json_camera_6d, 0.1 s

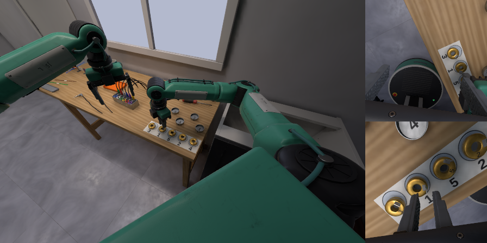R -103 12 636, 0 67 74, 61 59 -53, 20. L -267 -102 506, 0 66 75, 88 -35 32, 110. Camera 553, 0 -66 -75
{"right": {"position": [-0.103, 0.012, 0.636], "rotation": [0.796, -0.448, 0.407, 0.605, 0.591, -0.533], "gripper": 0.020}, "left": {"position": [-0.267, -0.102, 0.506], "rotation": [-0.477, -0.657, 0.584, 0.879, -0.355, 0.318], "gripper": 0.110}}

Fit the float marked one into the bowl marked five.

{"right": {"position": [-0.103, 0.019, 0.642], "rotation": [0.809, -0.434, 0.396, 0.588, 0.600, -0.543], "gripper": 0.020}, "left": {"position": [-0.267, -0.102, 0.507], "rotation": [-0.477, -0.658, 0.583, 0.879, -0.356, 0.318], "gripper": 0.110}}
